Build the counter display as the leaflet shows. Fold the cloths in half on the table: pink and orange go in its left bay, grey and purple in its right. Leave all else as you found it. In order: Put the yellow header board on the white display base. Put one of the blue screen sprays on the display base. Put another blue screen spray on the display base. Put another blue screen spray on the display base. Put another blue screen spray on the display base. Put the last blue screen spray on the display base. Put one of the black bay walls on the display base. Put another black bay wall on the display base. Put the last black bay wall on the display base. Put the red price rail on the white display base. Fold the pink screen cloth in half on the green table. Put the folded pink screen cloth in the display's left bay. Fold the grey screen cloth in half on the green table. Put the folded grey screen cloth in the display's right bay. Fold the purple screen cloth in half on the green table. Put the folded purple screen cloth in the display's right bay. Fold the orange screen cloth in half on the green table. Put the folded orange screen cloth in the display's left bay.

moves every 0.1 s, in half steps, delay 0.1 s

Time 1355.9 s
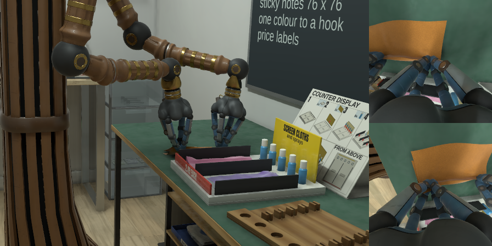C513 R501626700516599506589488457001t500490682i509500683m497511684r488502682e419542620 L540626714484599494542512590000t500510683i511501684m501491682r489497684e455532748

hold
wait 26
R496494502 L498494502
R496488504 L498488504
R498484504 L496484504
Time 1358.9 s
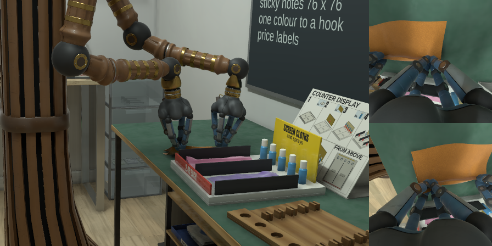C513 R500626700516599506589488457001t500490682i509500683m497511684r488502682e419542620 L540625714484599494542512590000t500510683i511501684m501491682r489497684e455532748

R498478506 L496480506
R496472506 L496472506502500498500
R496468506500500502500 L496466504
R498462504 L496462502t500481490i476499487m499521488r526503487
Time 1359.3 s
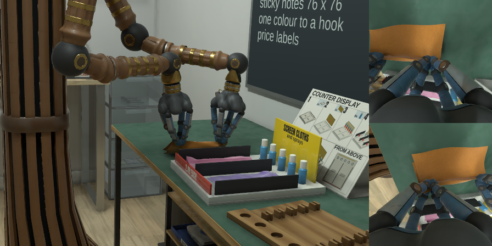C513 R500620701516599506589488457001t500490682i509500683m497511684r488502682e418542620 L540620715485599495543511590000t500510683i511501684m501491682r489497684e452533749

R498458502498500502500 L498458502500500498500t500479488i472499484m499524485r529503484
R498456498498500504500 L498456500t500477487i469499482m499527483r532503482
R500458496498500504500 L498458496502500498500t500474485i466499479m499530480r535503479
R500476498 L500474496t500473484i463499477m499533478r538503476
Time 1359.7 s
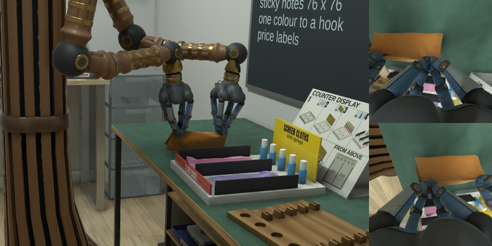C513 R500611701514599505590490457001t500490682i509500683m497511684r488502682e419542621 L540611715487599495543510590000t500510683i510501684m501491682r489497684e450534749

L498492498t500471482i461499474m499536475r541503473
R498500500 Lt500473484i464499477m499533478r537503477
Lt500480489i474499485m499524486r528503485
Lt500483491i478499488m499520489r523503488
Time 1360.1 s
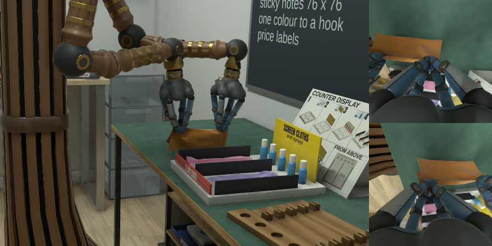C513 R500609701513599505590490457001t500490682i509500683m497511684r488502682e420543621 L540609715487599496543509590000t500510683i510501684m501491682r489497684e450534749

hold
hold
R500480496 L498480496
R503462490500500502500 L501462490500500498500
R505460482 L505458482
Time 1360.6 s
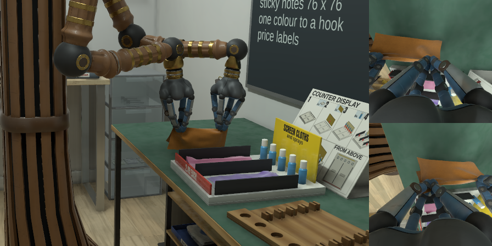C513 R500608701513599505590490457001t500490682i509500683m497511684r488502682e420543621 L540608714487599496543510590000t500510683i511501684m501490682r489497684e450534749

R508466477498500502500 L508464477500500498500t500480489i474499485m499523486r527503485
R510472471 L510470471t500482490i476499487m499521488r525503487
R513476467 L511478467t500482491i477499488m499520489r524503488
R511486467 L511486467
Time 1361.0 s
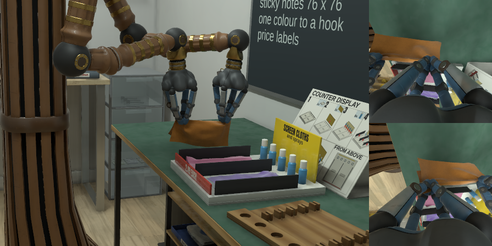C513 R503599694512599504590491457001t500490682i509500683m497511684r488502682e418542621 L542599708488599496543509590000t500510683i511501684m501491682r489497684e453533748

R510492469 L510492471
R508496475 L508494473m499521489
R505496480 L508494479
R503498484 L503498484
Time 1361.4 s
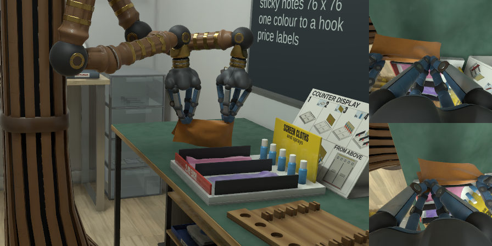C513 R505598689512599504590491457001t500490682i509500683m497511684r488502682e417542620 L545598703488599496543509590000t500510683i511500684m501490683r489497684e457531746

R503500488 L501498490
hold
R498498500
hold
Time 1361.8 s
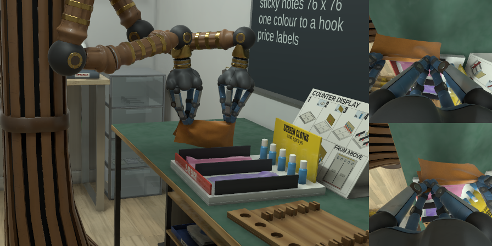C513 R506598686512599504590491457001t500490682i509500683m497511684r488502682e416542620 L545598700488599496543509590000t500510683i511501684m501491683r489497684e458530745

hold
hold
hold
hold
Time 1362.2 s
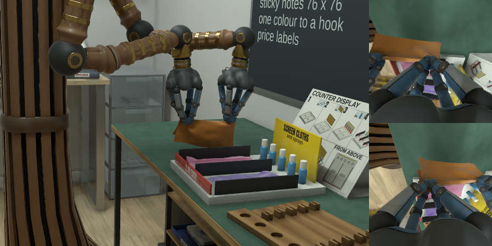C513 R506598686512599504590491457001t500490682i509500683m497511684r488502682e416542620 L545598700488599496543509590000t500510683i511501684m501491683r489497684e458530745

hold
hold
hold
hold
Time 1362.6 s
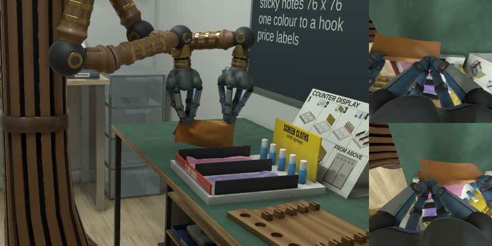C513 R506598686512599504590491457001t500490682i509500683m497511684r488502682e416542620 L545598700488599496543509590000t500510683i511501684m501491683r489497684e458530745

hold
hold
hold
hold
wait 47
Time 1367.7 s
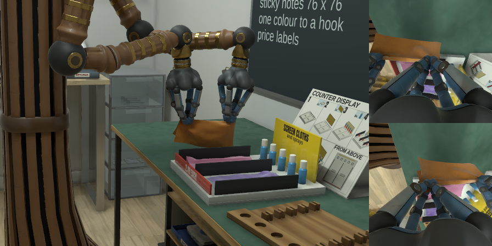C513 R506598686512599504590491457001t500491682i509500683m497511684r488502682e416542620 L545598700488599496543509590000t500510683i511501684m501491683r489497684e458530745

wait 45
R500500498 L500500496
R500502494 L503502492
R503504488500502500500 L503504488
R505506482 L505504482498500498500
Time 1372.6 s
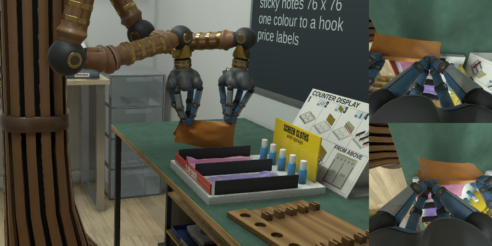C513 R506598685512599504590491457001t500491682i509500683m497511684r488502682e416542619 L546598699488599496543509590000t500510683i511501684m501491683r489497684e459530745

R508506479498502500500 L508506479498502498500
R508508477496500498500 L508508475498502498500
R510512475494500498500 L508510471494502498500
R510512471494502498500 L511512467492502497500
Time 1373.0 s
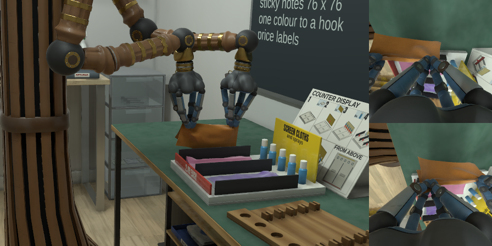C513 R509600680512599502589490456001t500491682i509500683m497511684r488502682e415541619 L548600693489599495544510589000t500510683i511501684m501491683r489497684e461528743

R510512469492502495500 L513512467492500495500t500481490i475499487m499522488r526503487
R508514469490502495500 L511512465490500495500t500478488i472499484m499526485r529503484
R508516469490502497500 L511514467490502495500t500476487i468499482m499529483r533503482
R510516469490502497500 L512514469490502495500t500474485i465499479m499532480r536503479
